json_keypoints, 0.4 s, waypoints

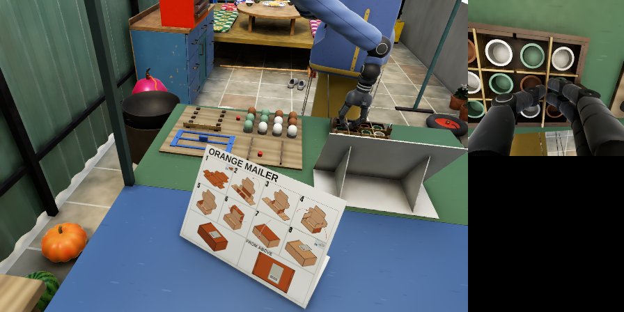R 591 121 880, 3 -9 -100, 25 -96 10, 0, tips 0 -11 176, 15 11 177, -15 10 178. Base. Camera 1977 146 1604, -75 -32 -59, -42 91 3
{"arm": {"points": [587.7, 132.3, 999.4, 588.7, 130.6, 879.0, 593.8, 111.3, 880.9], "thumb": [0.0, -10.5, 176.0], "index": [15.2, 10.6, 177.2], "middle": [-15.2, 9.7, 177.5]}, "base": [0.0, 0.0, 0.000]}

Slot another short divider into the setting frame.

{"arm": {"points": [587.5, 132.0, 1005.2, 587.8, 132.9, 884.6, 594.3, 108.3, 887.1], "thumb": [0.0, -15.0, 176.3], "index": [15.2, 14.9, 177.6], "middle": [-15.2, 13.9, 177.9]}}
